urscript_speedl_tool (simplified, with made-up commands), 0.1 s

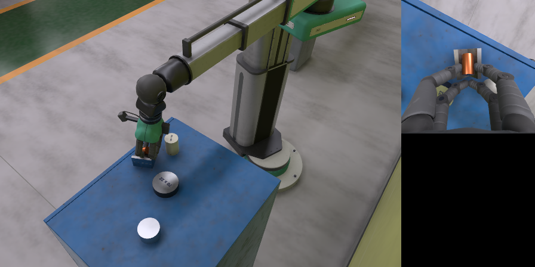R -152 736 608, -13 99 3, 21 0 98, 18, tips 18 -17 146, 18 17 147, -18 7 146, -18 -6 146. Camera 790, 0 73 68, 100 0 0

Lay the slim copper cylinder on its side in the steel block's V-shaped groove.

speedl(in_tool([-0.009, -0.001, 0.005, 0.01, -0.13, -0.01]), a=5)
rq_move(249)
set_thumb([0.000, 0.000, 0.000])
set_index([0.000, 0.000, 0.000])
set_middle([0.000, 0.000, 0.000])
set_ring([0.000, 0.000, 0.000])
